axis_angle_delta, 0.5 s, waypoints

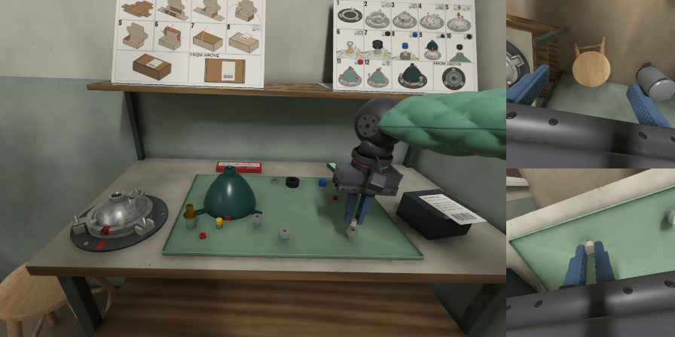R 662 -448 91, 1 0 -100, 6 100 0, 13. L 571 437 297, 0 0 -100, 0 100 0, 110. Base. Camera 256 -224 401, 90 -1 -44, 1 -100 3

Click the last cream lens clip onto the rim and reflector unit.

right position: 5.0 19.5 -0.3; rotation: -0.02 0.01 -1.00 11.7; gripper: 0.0
left position: 0.1 0.1 -0.1
base: 0.0 0.0 0.0
